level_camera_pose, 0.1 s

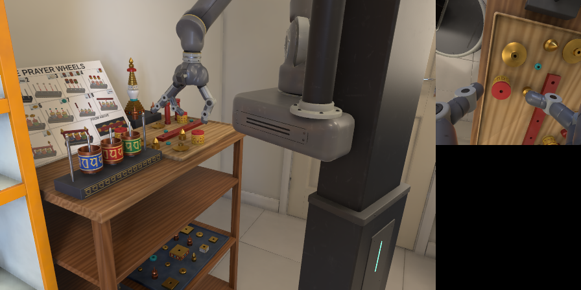R -87 281 1069, -4 100 1, -93 -4 36, 63, tips 0 -51 176, 30 121 161, 0 35 163, -30 125 157. Base. Camera 396, 1 34 94, 100 -2 0
R478570517496600501407496536063t500500500i500500500m500500500r500500500 B500500500

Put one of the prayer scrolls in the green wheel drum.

R483578523496600502407496536051t500512486i500504496m500499498
